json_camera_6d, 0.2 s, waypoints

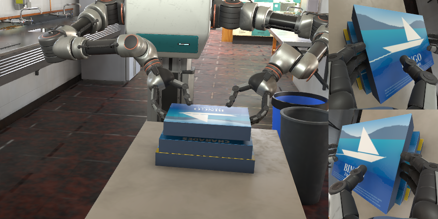R 38 -7 1365, 47 82 -32, -88 48 -5, 68, tips 0 -44 145, 23 42 147, 0 42 146, -23 42 146. L 245 5 1339, -64 75 -17, -76 -59 27, 69, tips 0 44 145, 23 -43 146, 0 -42 147, -23 -42 146. Base. Camera 1314, 2 -96 -28
{"right": {"position": [0.038, -0.007, 1.365], "rotation": [-0.109, -0.305, -0.946, -0.877, 0.477, -0.053], "gripper": 0.068, "thumb": [0.000, -0.044, 0.145], "index": [0.023, 0.042, 0.147], "middle": [0.000, 0.042, 0.146], "ring": [-0.023, 0.042, 0.146]}, "left": {"position": [0.245, 0.005, 1.339], "rotation": [-0.103, -0.307, -0.946, -0.762, -0.588, 0.273], "gripper": 0.069, "thumb": [0.000, 0.044, 0.145], "index": [0.023, -0.043, 0.146], "middle": [0.000, -0.042, 0.147], "ring": [-0.023, -0.042, 0.146]}, "base": [0.000, 0.000, 0.000]}

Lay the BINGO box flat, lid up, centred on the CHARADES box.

{"right": {"position": [0.044, -0.005, 1.367], "rotation": [-0.106, -0.307, -0.946, -0.869, 0.492, -0.062], "gripper": 0.053, "thumb": [0.000, -0.044, 0.145], "index": [0.023, 0.035, 0.146], "middle": [0.000, 0.033, 0.146], "ring": [-0.023, 0.033, 0.146]}, "left": {"position": [0.239, 0.007, 1.341], "rotation": [-0.107, -0.307, -0.946, -0.750, -0.599, 0.280], "gripper": 0.054, "thumb": [0.000, 0.044, 0.145], "index": [0.023, -0.034, 0.146], "middle": [0.000, -0.033, 0.146], "ring": [-0.023, -0.034, 0.146]}, "base": [0.000, 0.000, 0.000]}
